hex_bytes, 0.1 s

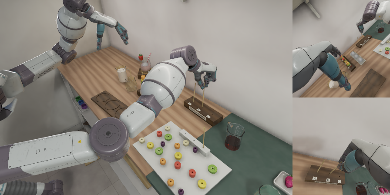R 236 566 814, 9 99 9, 94 -12 32, 0, tips 21 45 153, 25 66 155, 9 55 86. L -214 358 955, 0 100 0, -95 0 -32, 119, tips 21 14 152, 30 -130 154, 6 -130 154. Base. Camera 756, -7 60 80, 99 11 0

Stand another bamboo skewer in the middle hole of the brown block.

7FB7FF810800800800FFC800800800800800800800800800800800800800800800000800800800800800800800800800800800800
